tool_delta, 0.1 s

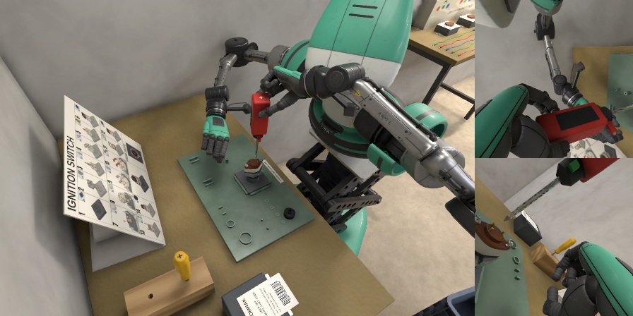R -61 633 555, -19 80 -57, 23 -53 -82, 2, tips 17 34 107, 18 59 108, 6 43 74, -10 40 66, -21 39 59. L 61 435 567, -76 64 -7, 8 -2 -100, 36, tips 17 -20 124, 24 -71 125, 7 -71 124, -10 -43 56, -22 -42 51. Base. Camera 745, 0 74 67, 100 0 0

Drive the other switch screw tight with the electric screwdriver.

R500500500500500500499t500500500i500500500m500500500r500500500l500500500 L489507513513500511485t503464488i498518495m499516494r500500500l500500500 B500500500
